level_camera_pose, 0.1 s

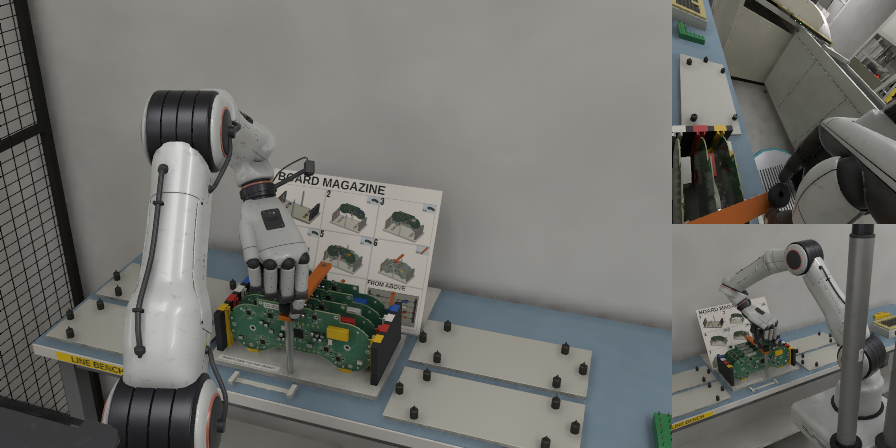R -96 757 1173, -1 100 0, 39 0 -92, 22, tips 20 36 176, 22 97 178, 9 61 98, -14 58 86, -31 57 79. Base. Camera 920, -1 45 89, 100 1 0
R476689543499600500539500408022t500500500i500500500m500500500r500500500l500500500 B500500500

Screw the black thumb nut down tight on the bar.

R476689543501600499577499436021m500500503r500500506l501500503
